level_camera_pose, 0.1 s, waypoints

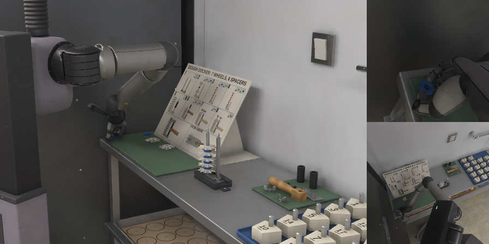R -268 586 1959, -34 93 15, 36 -1 93, 11, tips 14 22 91, 15 54 92, 5 37 56, -8 34 51. Base. Camera 593, 0 26 97, 100 0 0
R433647740466593515536499593011t500500500i500500500m500500500r500500500 B500500500

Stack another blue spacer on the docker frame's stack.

R433647740465593514535499594000t500504498i501494498m500500499r500500499
